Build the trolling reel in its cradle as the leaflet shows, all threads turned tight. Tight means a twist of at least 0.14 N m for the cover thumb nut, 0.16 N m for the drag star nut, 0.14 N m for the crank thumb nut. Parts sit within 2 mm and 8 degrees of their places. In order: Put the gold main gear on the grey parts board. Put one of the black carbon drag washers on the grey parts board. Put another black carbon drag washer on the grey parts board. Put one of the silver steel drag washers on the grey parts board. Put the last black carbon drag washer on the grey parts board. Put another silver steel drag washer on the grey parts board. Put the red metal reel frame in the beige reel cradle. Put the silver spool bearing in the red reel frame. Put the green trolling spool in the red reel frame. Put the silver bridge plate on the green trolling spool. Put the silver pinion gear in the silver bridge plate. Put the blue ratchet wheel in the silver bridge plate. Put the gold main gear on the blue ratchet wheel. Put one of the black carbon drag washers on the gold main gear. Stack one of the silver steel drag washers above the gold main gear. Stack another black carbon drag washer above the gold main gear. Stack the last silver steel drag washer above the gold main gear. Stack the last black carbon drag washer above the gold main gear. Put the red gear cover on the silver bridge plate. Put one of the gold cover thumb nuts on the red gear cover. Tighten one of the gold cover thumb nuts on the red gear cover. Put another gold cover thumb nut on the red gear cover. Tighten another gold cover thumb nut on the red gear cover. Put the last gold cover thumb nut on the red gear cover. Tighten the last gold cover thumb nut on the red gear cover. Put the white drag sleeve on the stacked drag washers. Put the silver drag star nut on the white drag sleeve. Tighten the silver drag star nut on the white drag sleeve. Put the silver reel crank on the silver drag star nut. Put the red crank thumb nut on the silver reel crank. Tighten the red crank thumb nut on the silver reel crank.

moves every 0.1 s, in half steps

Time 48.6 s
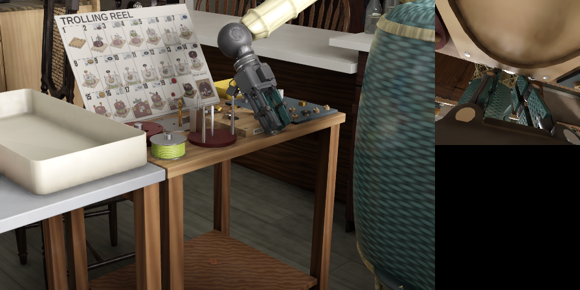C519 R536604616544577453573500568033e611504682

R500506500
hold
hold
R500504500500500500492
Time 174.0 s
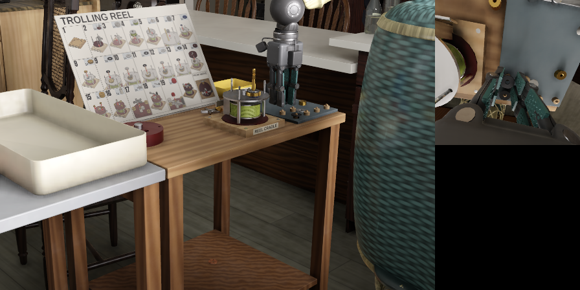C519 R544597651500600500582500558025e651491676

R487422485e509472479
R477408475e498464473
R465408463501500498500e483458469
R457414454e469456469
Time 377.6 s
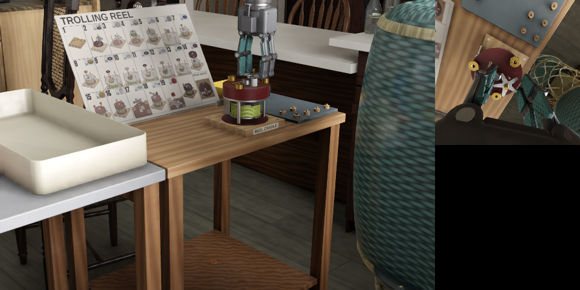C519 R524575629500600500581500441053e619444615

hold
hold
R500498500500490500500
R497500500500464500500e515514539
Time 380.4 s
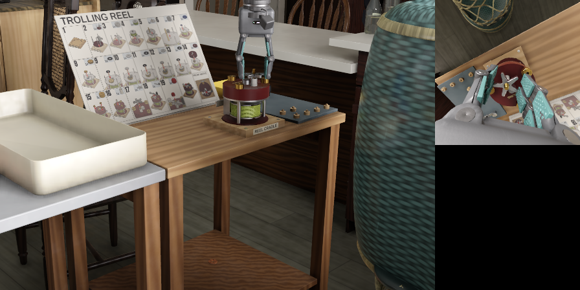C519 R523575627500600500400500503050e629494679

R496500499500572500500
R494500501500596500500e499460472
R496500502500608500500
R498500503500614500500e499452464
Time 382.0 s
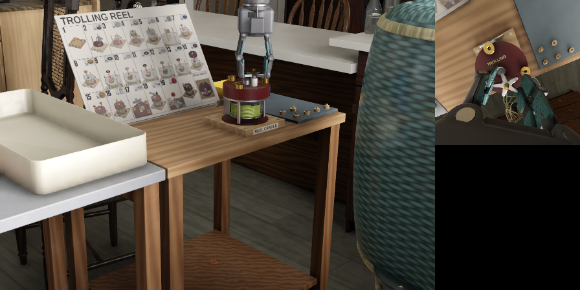C519 R523575629500600500600500491050e623451631

R507500498502614501500
R507498498502614501500e465458388
R505498496502610501500
R502498497502598501500e462474401
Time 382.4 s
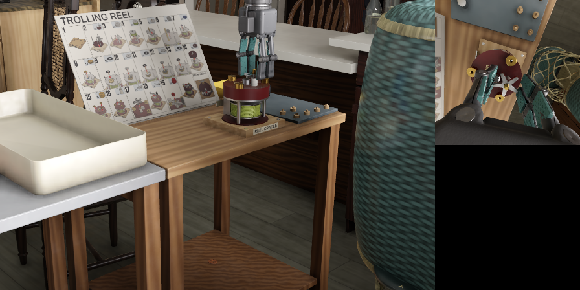C519 R524575629500600499560499420050e616442608

R502498497502576501500
R501498498503540500500
R502498501503512500500
R502498501
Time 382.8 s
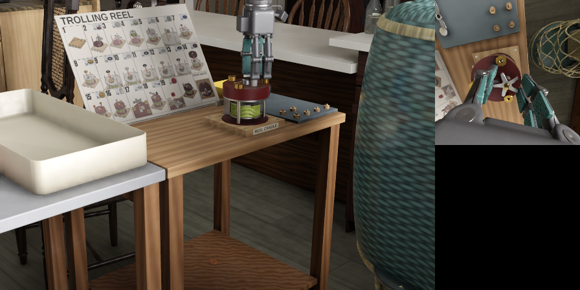C519 R524575628500600499528499404050e612440598

hold
R500500500500500500500
hold
hold
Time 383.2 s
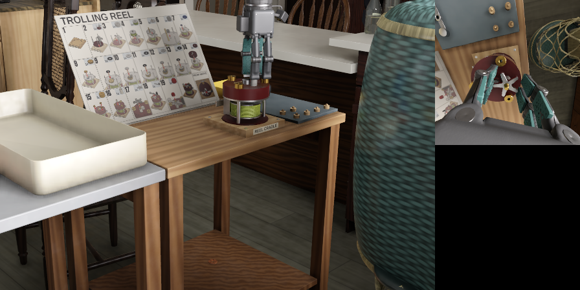C519 R524575628500600499527499404050e612440598

hold
hold
R500500500500498500511
hold
hold
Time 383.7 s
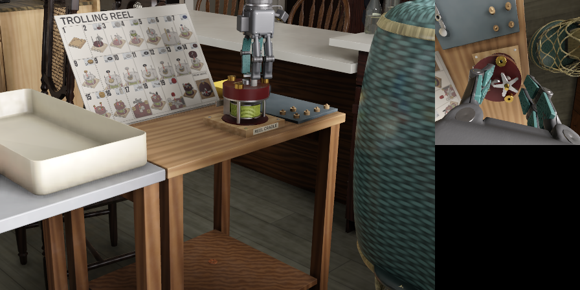C519 R524575628500600499527499404061e612440598

hold
R500500500503482500500
R502498501503450500500
R499498502501420498500e533516578
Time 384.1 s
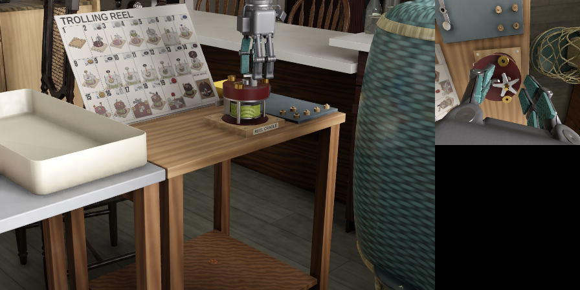C519 R524575628500600500543500410061e614441601

R498500503498398499500
R495502504498386499500e541536617
R493500502500382500500
R493500500500382500500e532550613
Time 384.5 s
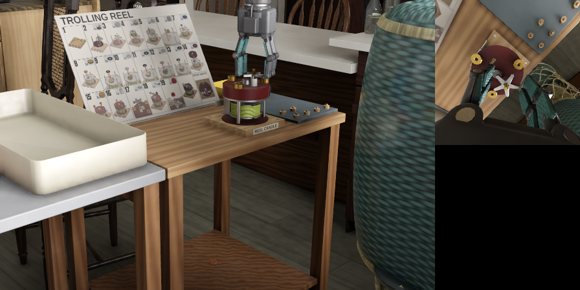C519 R523575629500600500595500469061e622448625

R494500498500382500500
R496502499500382500500e522560603
R495500496501382498500
R495500496501382498500e512564587
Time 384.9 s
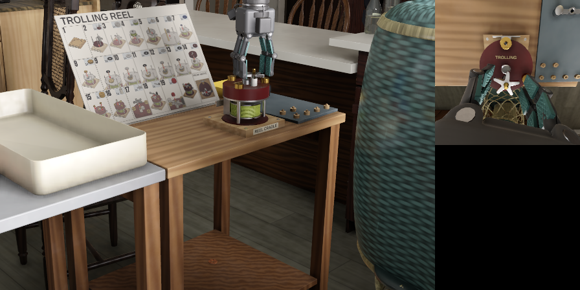C519 R522575629500600500584500554061e627460646

R495500494500382500500
R496502495498382499500e507566576
R498502493500382497500
R498502493501382498500e502560560
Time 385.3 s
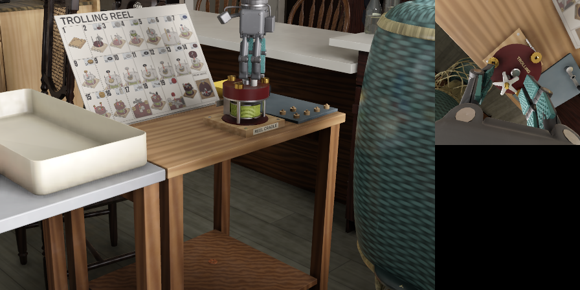C519 R522575628500600500512500599061e628473662

R500500493500384500500
R502500494498386499500e502556550
R502500494498388499500
R502500494500388500500e500552540
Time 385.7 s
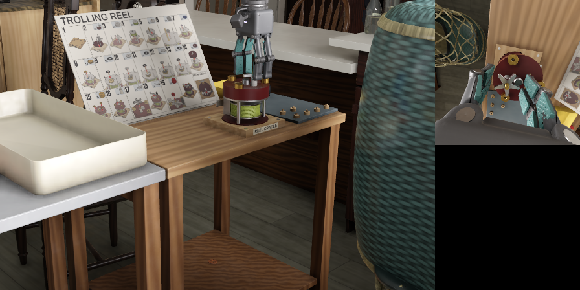C519 R522575627500600500433500575061e629485672

R504500495500388500500
R505500496500388500500e499550534
R504500498501390498500
R506500499501392498500e499544527
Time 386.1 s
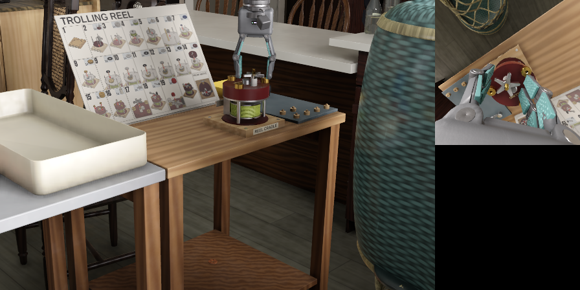C519 R523575627500600500400500501061e629495679

R504500501500402500500
R504502501498416499479
R501500498500446500500e497522513
hold
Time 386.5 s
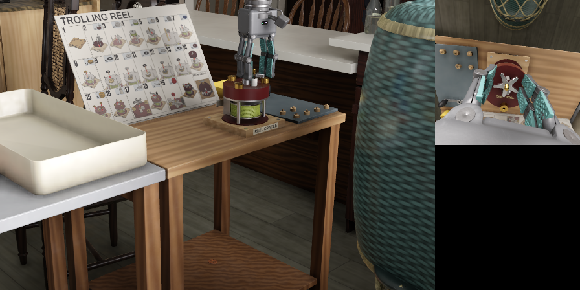C519 R524575627500600500417500445050e629502683

hold
R500500500500504500500
R498500499500530500500
R496500499500562500500
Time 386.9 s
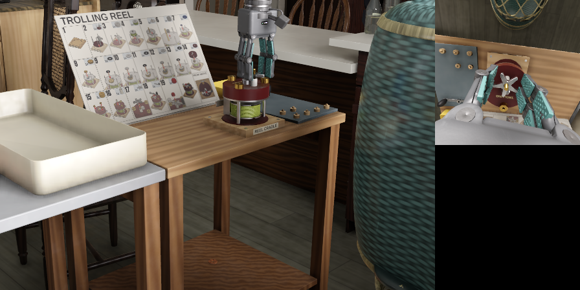C519 R524575627500600500413500451050e629501683

R496500499500586500500e500468480
R496500499500602500500
R494500501500610500500e501460476
R496500502499612502500
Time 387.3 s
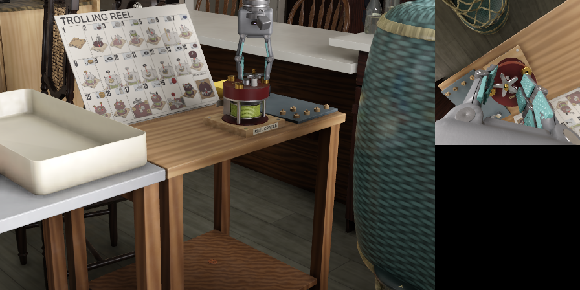C519 R522575627500600500402500520050e628493678

R496500505499614502500e503454467
R496500505502614501500e502450464
R499500504502614501500
R499500504500614500500e501446456
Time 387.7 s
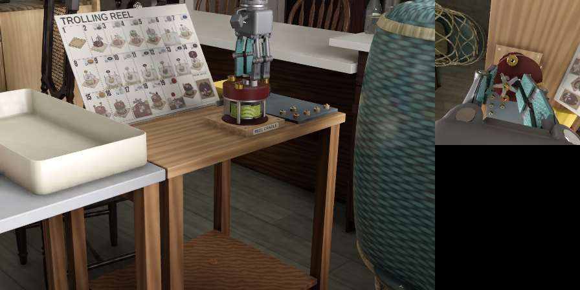C519 R521575627500600499449500586050e629483671

R501500506501614498500e498446453
R504500505501614498500
R504500505500614500500e498442443
R505500504500612500500e498444440
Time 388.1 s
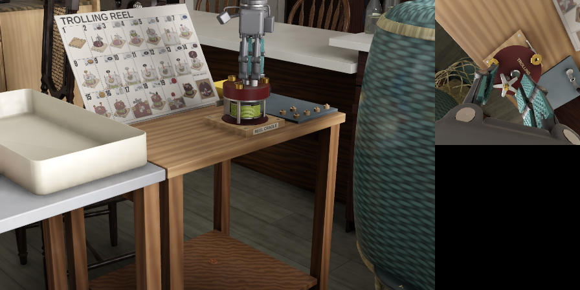C519 R521575629500600500531500595050e628471660

R506500505500614500500e494442432
R508500503500614500500e491440426
R509500502500614500500e488440420
R507500500500612500500e484442412
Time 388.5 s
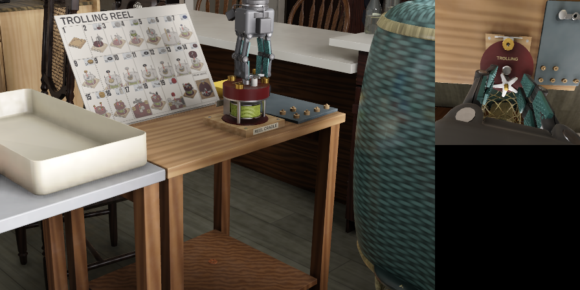C519 R522575629500600500592500540050e627459645

R508500499500614500500
R508500499500614500500e476446399
R507500498500614500500
R507500498500612500500e465456391
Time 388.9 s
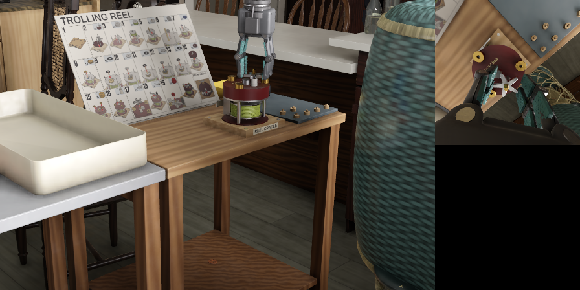C519 R523575629500600499591500458050e622447624

R505498496503612500500e461460387
R504498495503614500500
R502498497500604500500e458476393
R502498497500586500500e464486412
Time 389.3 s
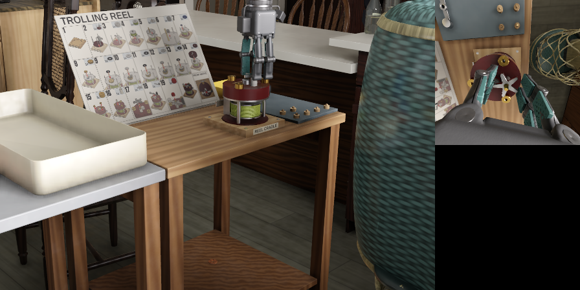C519 R524576628500600499532499405050e613441601

R501498498502554501500
R500498500503522500500
hold
hold
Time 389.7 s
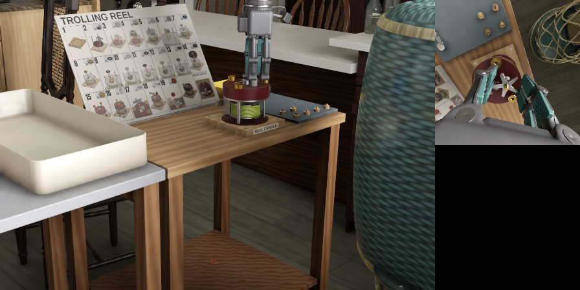C519 R524576628500600500508500400050e610440593

R502498501502498501511
hold
hold
hold
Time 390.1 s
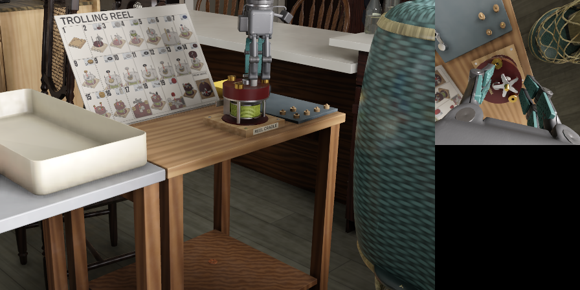C519 R525575628500600500508500400061e610439593

R498500499501486498500e507502518
R499500502501456498500
R499502504498424499500
R498502503498398499500e543522606
